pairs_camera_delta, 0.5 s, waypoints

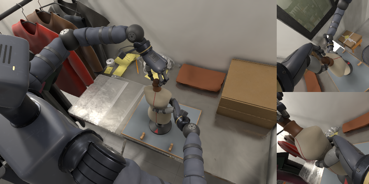R 102 57 953, -85 -14 50, 43 -73 53, 70, tips 15 4 124, 21 89 125, 5 88 126, -14 86 121, -28 106 101. L 80 -50 830, 14 63 76, -74 -45 50, 33, tips 15 -23 124, 24 -71 125, 6 -70 125, -10 -42 58, -22 -41 52. Base. Camera 1005, -14 -63 -76

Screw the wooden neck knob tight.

R: position x=+0 y=+0 z=-1 rotation rx=-0.7 ry=-0.2 rz=-0.4 grip=-14 thumb thumb_x=+2 thumb_y=+20 thumb_z=+0 index index_x=+0 index_y=-10 index_z=+0 middle middle_x=+0 middle_y=-6 middle_z=-1 ring ring_x=+1 ring_y=-4 ring_z=+0 little little_x=+0 little_y=+1 little_z=+0 | L: position x=+0 y=+1 z=-1 rotation rx=-6.9 ry=-30.6 rz=-37.0 grip=+3 thumb thumb_x=+0 thumb_y=+1 thumb_z=+0 index index_x=+0 index_y=+0 index_z=+1 middle middle_x=+0 middle_y=-1 middle_z=+0 ring ring_x=+0 ring_y=+2 ring_z=+6 little little_x=+0 little_y=+2 little_z=+8 | base forward=+0 left=+0 turn_left=+0.0
